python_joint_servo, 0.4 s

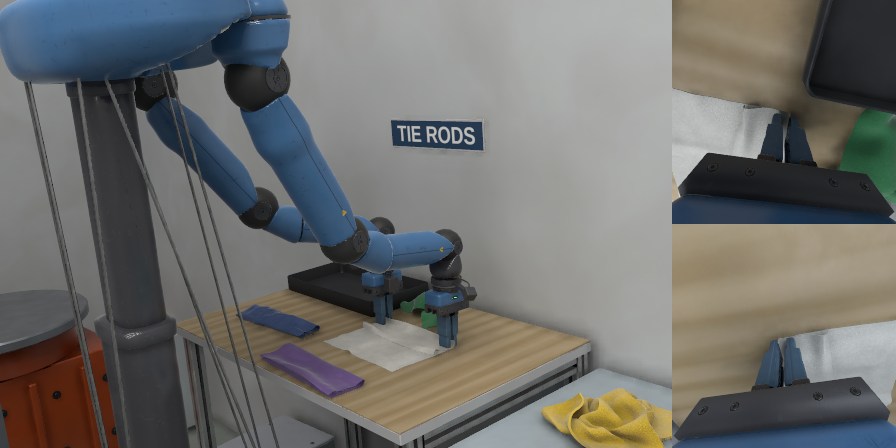R joints -6 22 59 0 -84 -84, 541 -166 875, -5 0 -100, -100 0 5, 9. L joints -17 28 49 1 -79 -73, 550 68 875, -5 0 -100, 100 0 -5, 10. Torso joints 846. Base. Camera -647 -1380 1544, 58 78 -22, 79 -61 -9
right.servo_j([-0.105, 0.377, 1.031, 0.003, -1.461, -1.463])
right.gripper.move(0.009)
left.servo_j([-0.297, 0.488, 0.852, 0.018, -1.387, -1.281])
left.gripper.move(0.010)
torso.move(0.846)
base.move(0.000, 0.000, 0.000)

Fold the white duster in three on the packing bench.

right.servo_j([-0.106, 0.364, 1.051, 0.003, -1.467, -1.462])
right.gripper.move(0.006)
left.servo_j([-0.299, 0.479, 0.866, 0.018, -1.391, -1.279])
left.gripper.move(0.000)
